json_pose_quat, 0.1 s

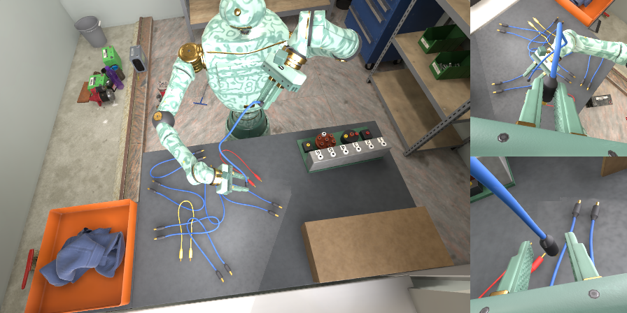R 619 -81 112, 11 82 -56, 99 -13 -1, 40. L 526 -4 499, 33 -57 -75, -86 -51 0, 14. Base. Camera 956 -96 1028, -46 -1 -89, 11 99 -7
{"right": {"position": [0.619, -0.081, 0.112], "rotation": [0.312, -0.666, -0.579, -0.351], "gripper": 0.040}, "left": {"position": [0.526, -0.004, 0.499], "rotation": [0.175, 0.814, -0.462, 0.305], "gripper": 0.014}, "base": [0.000, 0.000, 0.000]}

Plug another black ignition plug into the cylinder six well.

{"right": {"position": [0.618, -0.075, 0.107], "rotation": [0.313, -0.666, -0.579, -0.352]}, "left": {"position": [0.527, -0.003, 0.499], "rotation": [0.176, 0.814, -0.462, 0.305], "gripper": 0.000}}
